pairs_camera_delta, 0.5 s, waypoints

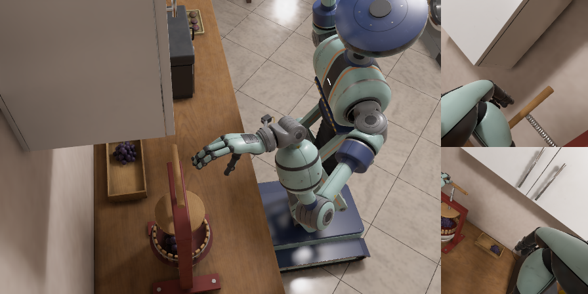R 211 -439 1207, -4 58 81, -99 11 -13, 96, tips 15 -12 123, 21 106 124, 4 106 125, -13 107 122. L -21 47 1107, -66 68 30, 63 30 71, 96, tips 15 15 122, 21 -105 125, 4 -109 124, -13 -109 120. Camera 1450, 4 -58 -81

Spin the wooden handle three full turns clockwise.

R: position x=-1 y=+0 z=+0 rotation rx=-0.1 ry=+0.0 rz=+0.0 | L: position x=-27 y=+28 z=-64 rotation rx=+7.5 ry=-6.5 rz=-5.8 thumb thumb_x=+0 thumb_y=-1 thumb_z=+0 index index_x=+1 index_y=-4 index_z=-2 middle middle_x=+0 middle_y=+1 middle_z=+0 ring ring_x=+0 ring_y=+0 ring_z=+0
